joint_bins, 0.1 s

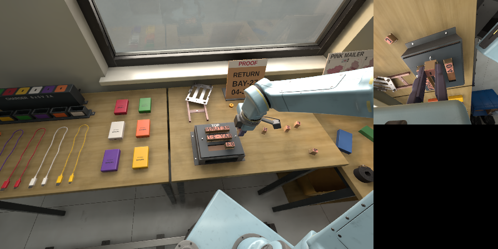R joints 5 27 58 121 -47 55 -71, 370 256 128, 1 0 -100, -78 -63 -1, 18. Torso joints 502. Base. Camera -3 229 628, 45 35 -82, 62 -78 0

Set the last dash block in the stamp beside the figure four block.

123 126 132 133 131 126 132 44 128 128 128 128
